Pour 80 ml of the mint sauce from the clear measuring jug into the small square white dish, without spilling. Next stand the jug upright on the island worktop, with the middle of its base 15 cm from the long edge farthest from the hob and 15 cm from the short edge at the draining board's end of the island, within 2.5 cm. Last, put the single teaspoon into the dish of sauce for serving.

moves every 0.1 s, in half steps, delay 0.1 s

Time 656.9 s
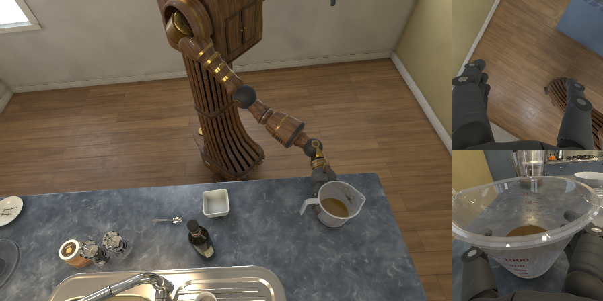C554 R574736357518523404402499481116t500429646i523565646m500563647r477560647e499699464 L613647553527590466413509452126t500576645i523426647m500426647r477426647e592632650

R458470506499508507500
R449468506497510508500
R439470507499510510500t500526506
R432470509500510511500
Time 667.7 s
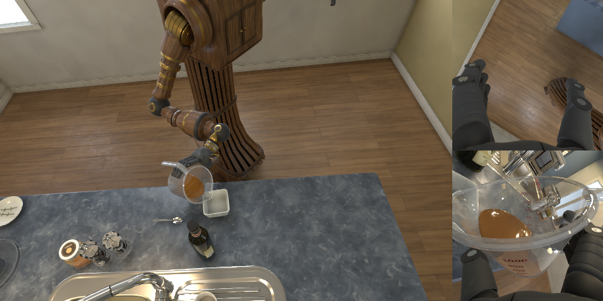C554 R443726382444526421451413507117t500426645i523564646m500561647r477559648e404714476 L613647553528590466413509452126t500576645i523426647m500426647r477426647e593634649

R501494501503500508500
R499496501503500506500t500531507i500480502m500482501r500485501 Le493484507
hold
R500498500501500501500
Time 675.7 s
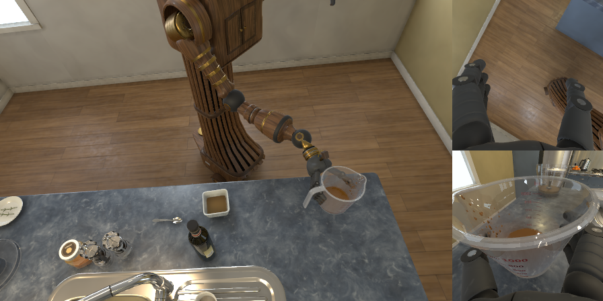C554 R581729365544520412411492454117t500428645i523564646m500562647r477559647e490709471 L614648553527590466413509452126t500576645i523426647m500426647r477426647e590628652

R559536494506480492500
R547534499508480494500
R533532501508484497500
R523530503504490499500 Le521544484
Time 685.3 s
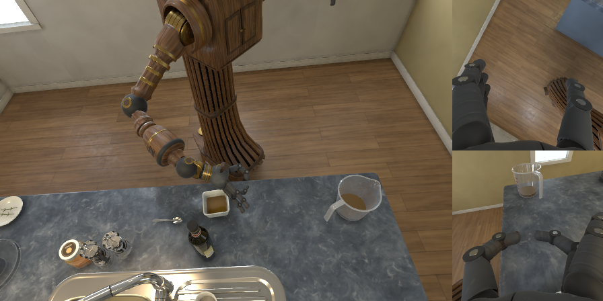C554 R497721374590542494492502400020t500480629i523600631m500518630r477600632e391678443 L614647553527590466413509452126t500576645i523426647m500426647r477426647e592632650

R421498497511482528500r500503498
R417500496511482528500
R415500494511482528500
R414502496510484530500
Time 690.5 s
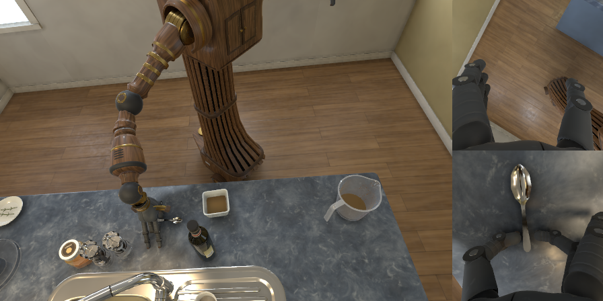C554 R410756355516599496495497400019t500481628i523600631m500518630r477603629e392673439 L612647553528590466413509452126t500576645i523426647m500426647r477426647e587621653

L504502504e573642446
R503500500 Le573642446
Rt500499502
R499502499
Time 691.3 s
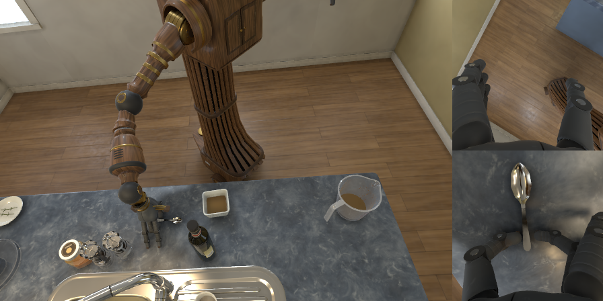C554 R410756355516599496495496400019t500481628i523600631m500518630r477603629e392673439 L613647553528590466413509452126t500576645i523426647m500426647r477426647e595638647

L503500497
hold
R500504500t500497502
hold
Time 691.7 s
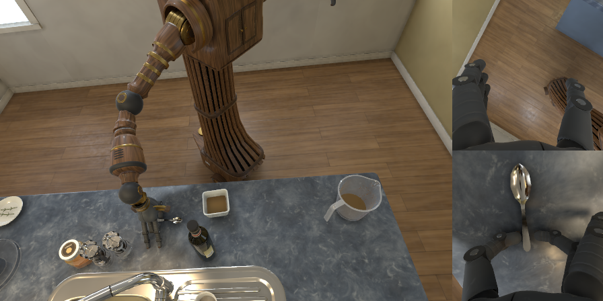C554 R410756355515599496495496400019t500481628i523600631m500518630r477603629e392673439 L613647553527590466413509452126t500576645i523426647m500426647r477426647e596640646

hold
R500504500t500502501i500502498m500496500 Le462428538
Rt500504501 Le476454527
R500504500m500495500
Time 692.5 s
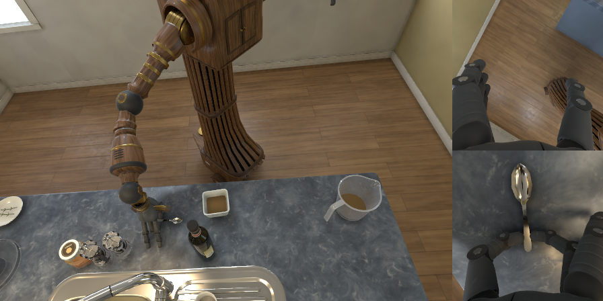C554 R410756355515599496495497400007t500486628i523599632m500510630r477603629e393673439 L613647553527590466413509452126t500576645i523426647m500426647r477426647e593634649

Rt500499500i500503497m500499499r500499501
Rt500501499i500500499m500496497r500495504 L500500497
Ri500497503r500494505
Rt500503499i500495504m500495498r500494505
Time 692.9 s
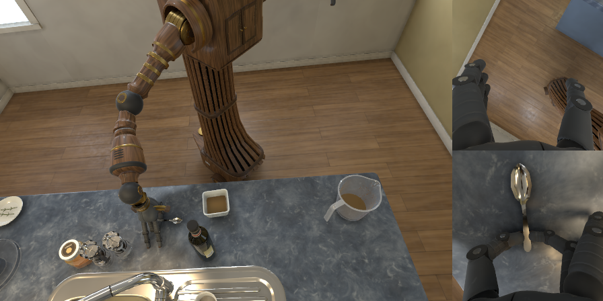C554 R410756355515599496495496400006t500486628i523596635m500509629r477600631e392673439 L613647553527590466413509452126t500576645i523426647m500426647r477426647e596639646

R499502501t500502500m500496499r500494505
Ri500497502r500494505 Le496494504
Rr500494505
Rt500503499i500498501r500494505
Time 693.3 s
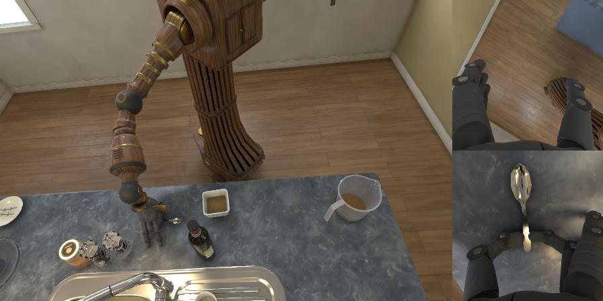C554 R410756355515599495495496400005t500486628i523592638m500508630r477599633e392673439 L613647553528590466413509452126t500576645i523426647m500426647r477426647e596639646

Ri500497502r500494505
R499502501
R499500501i500496502
R500496503
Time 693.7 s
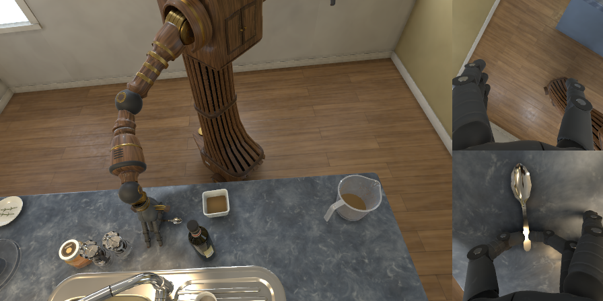C554 R410756355515599495495496400004t500487628i523589640m500508630r477597634e392672439 L613647553527590466413509452126t500576645i523426647m500426647r477426647e596639646

R500492503
R500486500i500496502m500496498r500496503
R499480501
R499470501t500502500
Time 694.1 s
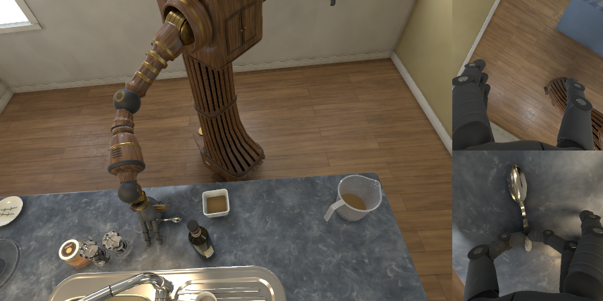C554 R410753355515599496495496400003t500488628i523585642m500508630r477592638e390670439 L613647553528590466413509452126t500576645i523426647m500426647r477426647e596639646

R501462501
R510462499499492504500m500495498 L497498503
R520466497500484508500 L501500499e511522486
R530468496500480514500 Le516530482
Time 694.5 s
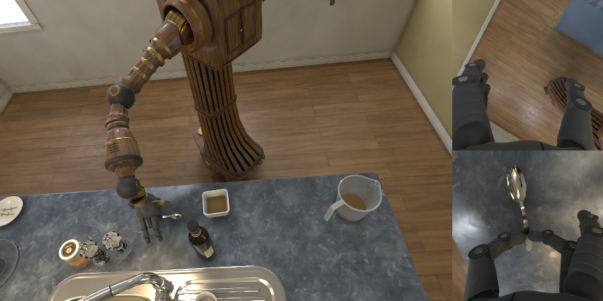C554 R412745355512599496501496400002t500488628i523584642m500508631r477592638e389663437 L613647554528590466413509452126t500576645i523426647m500426647r477426647e597641645

R537466497499476516500
R540462503497472517500 L500500500
R538458507496470518500t500503499m500494496
R541458510496468518500
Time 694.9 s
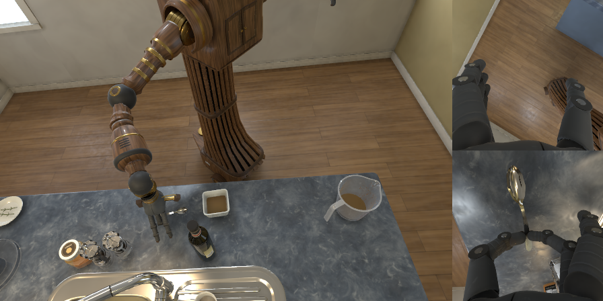C554 R421737355500600495522496403002t500488628i523584642m500507631r477592638e390663436 L613647553528590466413509452126t500576645i523426647m500426647r477426647e598643643

R544460513496468518500 Le479462527
R547464516493470518500
R548466520493470518500
R550472524492470517500
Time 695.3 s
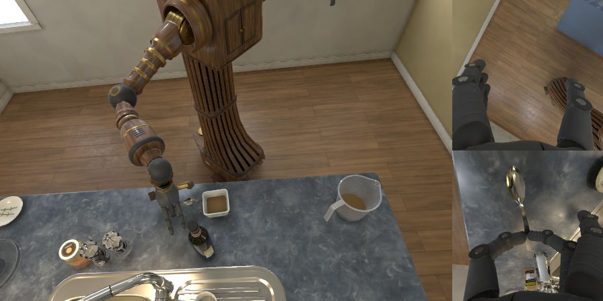C554 R432728358486598488548496412001t500489628i523584642m500507631r477592638e391663435 L613647553528590466413509452126t500576645i523426647m500426647r477426647e596639646

R552478527489472517500
R551484525484472516500
R550486518482472513500
R550492507482472510500
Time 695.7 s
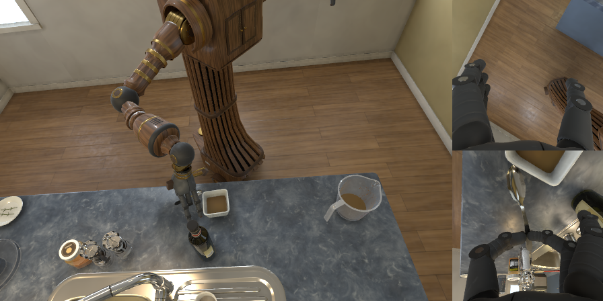C554 R442725362479594474564493424000t500489628i523584642m500507631r477592638e392667436 L613647553528590466413509452126t500576645i523426647m500426647r477426647e596639646

R548496494480474509500
R544502484479476507500
R540504480479480504500
R535506482483484503500
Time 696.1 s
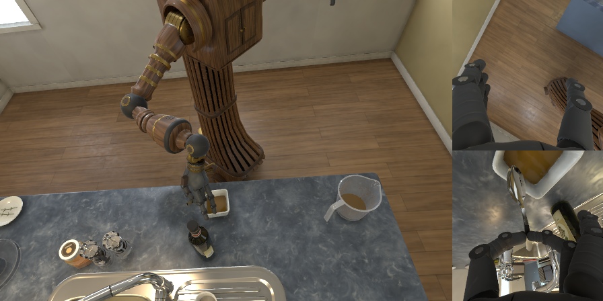C554 R452725359480588456577487438000t500489628i523584642m500506630r477592638e397679439 L613647553528590466413509452126t500576645i523426647m500426647r477426647e596639646

R528506483486486503500
R523506486487488501500
R517504489490492501500
R508500494493496501500
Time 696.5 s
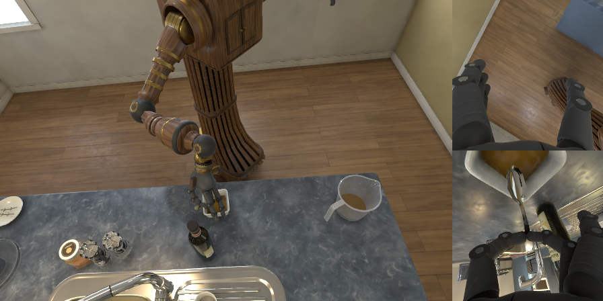C554 R457726355483583447583483447000t500489628i523584642m500506630r477592638e402686441 L613647553528590466413509452126t500576645i523426647m500426647r477426647e596639646

hold
R499500501
hold
R499502501t500501500i500501499m500498499
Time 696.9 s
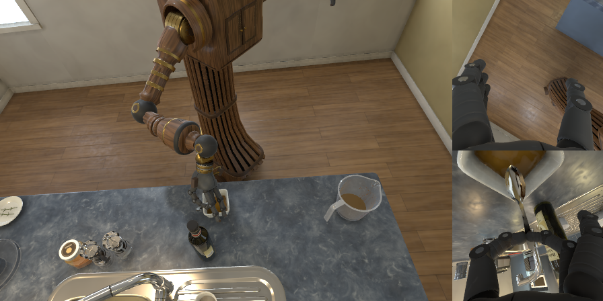C554 R457726355483582446583482447000t500490628i523584642m500504629r477592638e401687441 L613647553527590466413509452126t500576645i523426647m500426647r477426647e596639646

R499524501i500504498m500499500r500502498
R503544500i500505497 Le480466520
R503540500t500502500i500503498m500497499r500501499
R500516500t500502499i500501500r500496502
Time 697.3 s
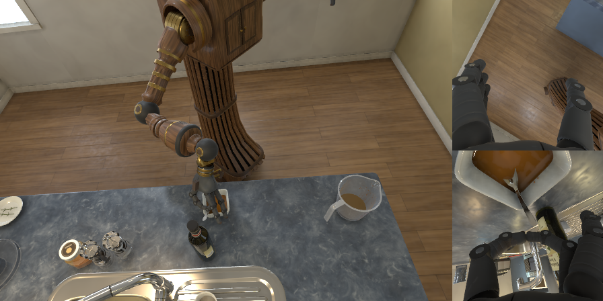C554 R457733355483582446583483447000t500490628i523587640m500504629r477593637e403691443 L613647553528590466413509452126t500576645i523426647m500426647r477426647e593634649

Rt500503499i500498502m500496498r500494504
Ri500495503m500496498r500493504
Rt500501500i500496502m500498500r500494504
R501486507t500498500i500501499m500502500r500498501
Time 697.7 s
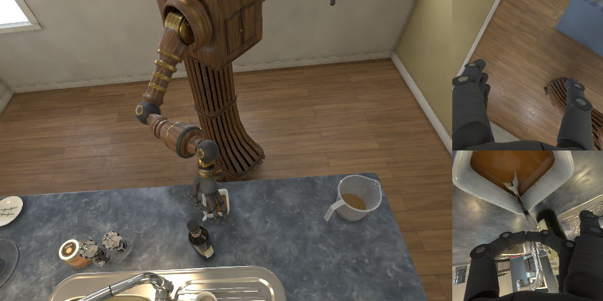C554 R458733355483582446583483447000t500490628i523584642m500504630r477586641e404692443 L613647553528590466413509452126t500576645i523426647m500426647r477426647e593635649

R500468517t500488501i500511493m500514501r500508495
R500450534t500481502i500515490m500522501r500513491
R501438549t500480501i500514490m500523501r500513491
R500434559i500510492r500510492
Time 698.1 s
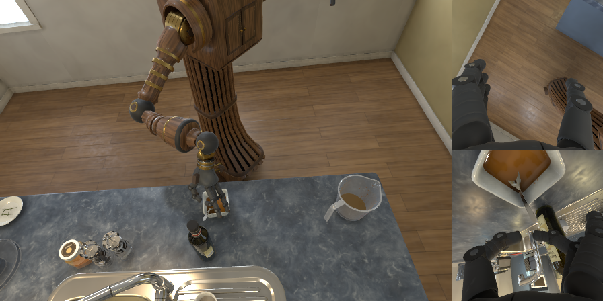C554 R458723362483582445583482448030t500475630i523598633m500523631r477597634e397683441 L613647553528590466413509452126t500576645i523426647m500426647r477426647e594635648

R499438564t500492499r500506495
R499450558i500502498
R499466544r500503497
R500476531r500502498e490380476
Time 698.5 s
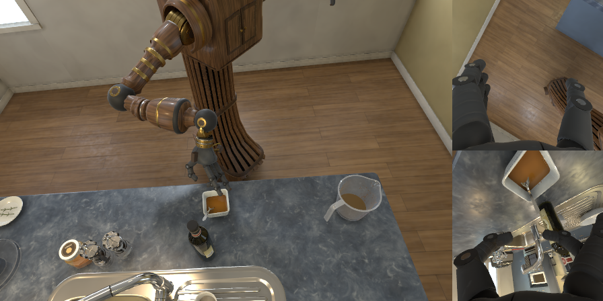C554 R458712374483582445583482448045t500468628i523602629m500531631r477601630e388658436 L613647553528590466413509452126t500576645i523426647m500426647r477426647e594635648

R500486520e500406480
R501494510r500503498e503458492
Re501492499
Rr500501499
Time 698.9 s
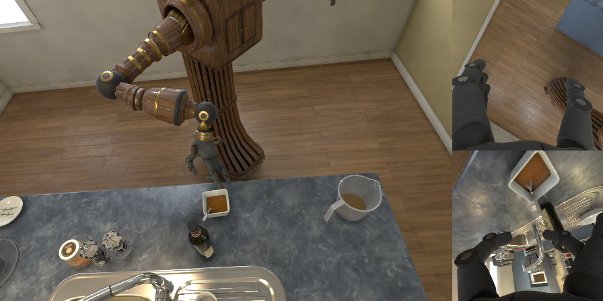C554 R459710377483582446583482447046t500467629i523602629m500531631r477602630e388646434 L613647553527590466413509452126t500576645i523426647m500426647r477426647e594635648

R499500499
hold
hold
hold
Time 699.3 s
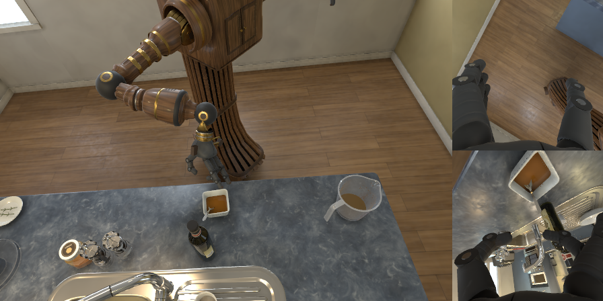C554 R458710377483582446583482447046t500467629i523602629m500531631r477602629e388646434 L613647553528590466413509452126t500576645i523426647m500426647r477426647e594635648

hold
hold
hold
hold
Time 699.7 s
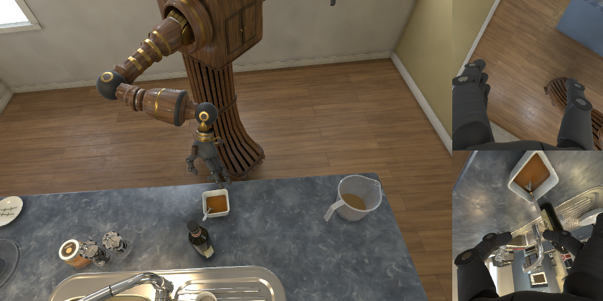C554 R459710377483582446583482447046t500467629i523602629m500531631r477602629e388646434 L613647553528590466413509452126t500576645i523426647m500426647r477426647e594635648

L500500503
Re507456490 L501500499e480462517
Le462426530
hold
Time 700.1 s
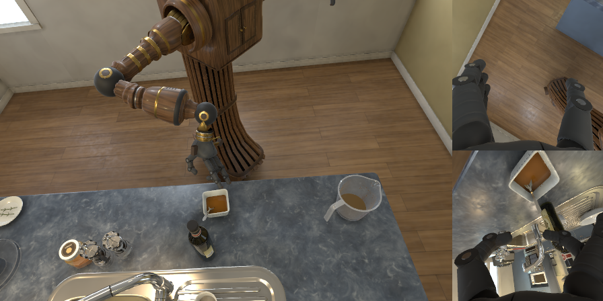C554 R459711377483582446583483447046t500467629i523602629m500531631r477602629e389641433 L613647553528590466413509452126t500576645i523426647m500426647r477426647e590627652

hold
hold
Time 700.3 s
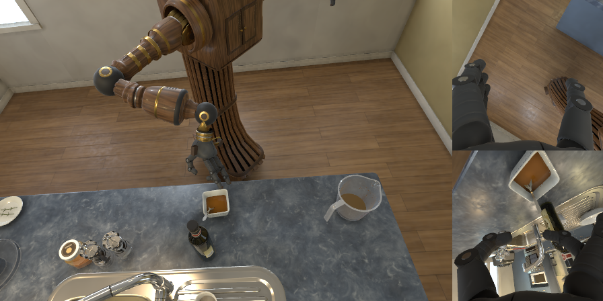C554 R458710377483582446583482447046t500467629i523602629m500531631r477602629e389641433 L613647553528590466413509452126t500576645i523426647m500426647r477426647e589626652

Re494540508 Le525550483
Le535570473
hold
hold
hold
L496498501
Re499506501
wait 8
L499498501
done
